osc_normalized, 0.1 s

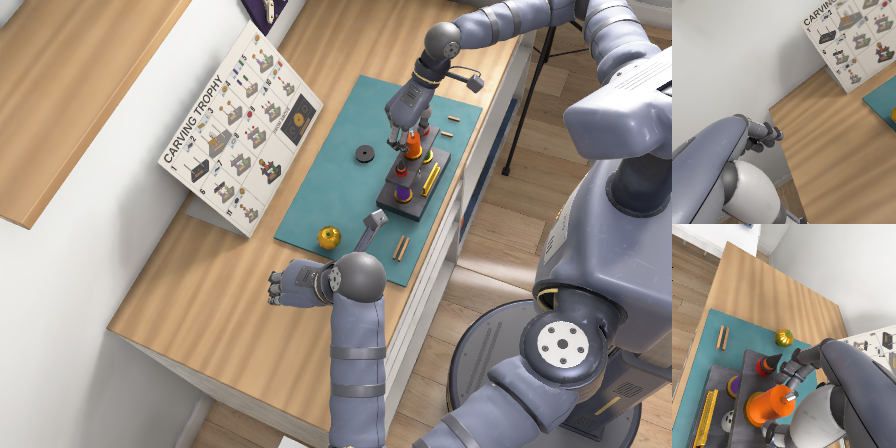R 460 -202 995, 1 2 -100, 38 92 2, 39, tips 15 20 124, 24 74 126, 6 73 125, -10 41 59, -22 40 53. L 449 241 1162, 0 0 -100, -100 -1 0, 96, tips 15 12 123, 21 -106 124, 4 -106 125, -13 -107 122, -28 -104 102. Base. Camera 152 502 2114, 30 -36 -88, -90 -41 -13

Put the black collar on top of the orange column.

[0.006, -0.004, 0.043, 0.000, 0.000, 0.000, 0.01, 0.000, -0.027, 0.000, 0.000, 0.027, 0.000, 0.000, 0.030, 0.000, 0.000, -0.004, 0.017, 0.002, -0.005, 0.012, 0.000, 0.000, 0.000, 0.000, 0.000, 0.000, -1.00, 0.000, 0.000, 0.000, 0.000, 0.000, 0.000, 0.000, 0.000, 0.000, 0.000, 0.000, 0.000, 0.000, 0.000, 0.000, 0.000, 0.000, 0.000]
